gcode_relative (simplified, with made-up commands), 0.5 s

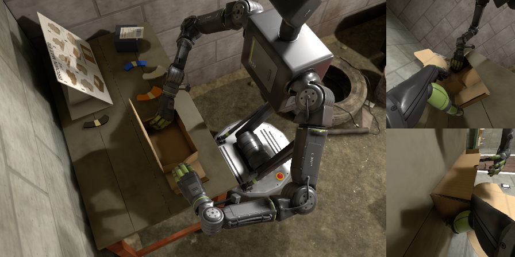R 505 -110 829, 76 -7 -65, 6 100 -4, 4, tips 16 38 124, 20 57 124, 4 57 125, -13 57 121, -27 56 109. L 484 213 918, 1 -50 -87, -4 86 -50, 91, tips 15 6 125, 21 -100 125, 4 -100 125, -13 -101 122, -28 -99 105. Base. Camera 613 589 1995, -18 -45 -87, -91 41 -2

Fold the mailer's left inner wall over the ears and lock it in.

T1 G91 G1 X0.4 Y-0.2 Z0.1 A-1.5 B-0.1 C0.2 S0.0
T1 M100 (thumb) 0.3 -3.0 2.0
T1 M100 (index) 0.1 1.5 0.9
T1 M100 (middle) -0.4 1.2 0.3
T2 G91 G1 X-4.3 Y-14.5 Z-56.6 A-2.3 B-0.2 C0.9 S91.5
